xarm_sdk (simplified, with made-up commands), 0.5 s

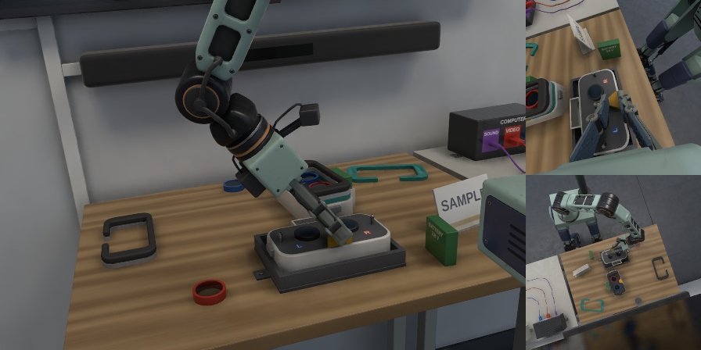R 324 248 79, 6 -60 -80, -100 -9 0, 21. Camera -322 452 409, 93 -15 -34, -18 -98 -7
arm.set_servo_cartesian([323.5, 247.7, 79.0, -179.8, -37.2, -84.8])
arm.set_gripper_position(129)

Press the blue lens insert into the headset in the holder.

arm.set_servo_cartesian([323.0, 246.6, 78.9, -179.6, -36.7, -84.9])
arm.set_gripper_position(221)
